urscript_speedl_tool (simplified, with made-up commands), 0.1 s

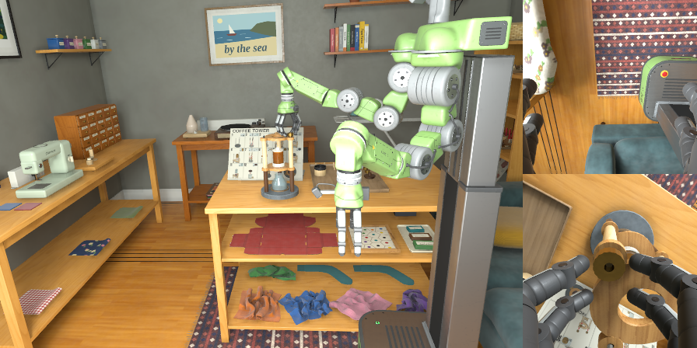R 108 373 1774, 0 100 0, -90 0 -43, 35, tips 18 -25 146, 18 25 147, -18 24 147, -18 -25 147. L 198 466 892, -1 100 0, 14 0 99, 126, tips 18 74 147, 18 -74 147, -18 -74 147, -18 74 147. Base. Camera 685, -2 31 95, 100 5 0

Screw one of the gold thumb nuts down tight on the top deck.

right: speedl(in_tool([0.005, 0.043, -0.006, 0.01, -0.01, -2.15]), a=5)
right: rq_move(185)
right: set_thumb([0.000, 0.000, 0.000])
right: set_index([0.000, 0.000, 0.000])
right: set_middle([0.000, 0.000, 0.000])
right: set_ring([0.000, 0.000, 0.000])
left: speedl(in_tool([0.000, 0.000, 0.000, 0.00, 0.00, 0.00]), a=5)
left: rq_move(0)
left: set_thumb([0.000, 0.000, 0.000])
left: set_index([0.000, 0.000, 0.000])
left: set_middle([0.000, 0.000, 0.000])
left: set_ring([0.000, 0.000, 0.000])
set_base([0.000, 0.000, 0.00])
